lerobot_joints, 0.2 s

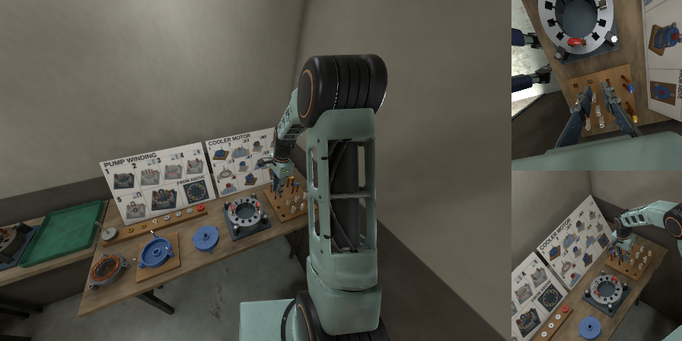R joints -2 32 -2 104 2 44 -111, 518 6 110, 0 1 -100, 94 34 0, 24. Torso joints 424. Base. Camera 3 130 696, 74 -4 -67, -5 -100 0
{"j1.pos": -1.9, "j2.pos": 31.7, "j3.pos": -1.8, "j4.pos": 103.9, "j5.pos": 1.9, "j6.pos": 44.3, "j7.pos": -110.6, "grip.pos": 17, "t1.pos": 424.5, "forward.pos": 0.0, "left.pos": 0.0, "turn_left.pos": 0.0}

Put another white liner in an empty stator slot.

{"j1.pos": 3.1, "j2.pos": 33.5, "j3.pos": -2.2, "j4.pos": 104.1, "j5.pos": 2.0, "j6.pos": 42.4, "j7.pos": -116.0, "grip.pos": 17, "t1.pos": 423.6, "forward.pos": -0.1, "left.pos": -0.1, "turn_left.pos": 0.0}
